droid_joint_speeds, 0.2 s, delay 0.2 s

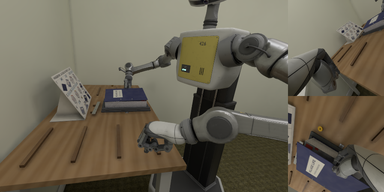R joints -48 59 28 89 -65 78 -107, 255 -552 864, 45 87 -20, -7 -19 -98, 0, tips 19 50 132, 24 67 134, 6 66 135, -11 47 61. L joints 16 68 -42 131 46 -28 13, 517 198 872, 23 -30 -93, -57 73 -38, 0, tips 22 -47 87, 19 -52 134, 6 -47 80, -11 -43 72. Torso joints 708. Base. Camera 738 510 1180, -50 -81 -31, -86 51 6

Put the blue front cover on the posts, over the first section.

[-0.21, 0.22, 0.11, 0.29, -0.34, -0.21, 0.43, 0.95, -0.004, -0.017, 0.001, 0.000, 0.017, 0.000, 0.001, 0.015, 0.000, 0.000, 0.000, 0.000, 0.00, 0.00, 0.00, 0.00, 0.00, 0.00, 0.00, 1.00, 0.000, 0.000, 0.000, 0.000, 0.000, 0.000, 0.000, 0.000, 0.000, 0.000, 0.000, 0.000, 0.000, 0.000, 0.000, 0.00]
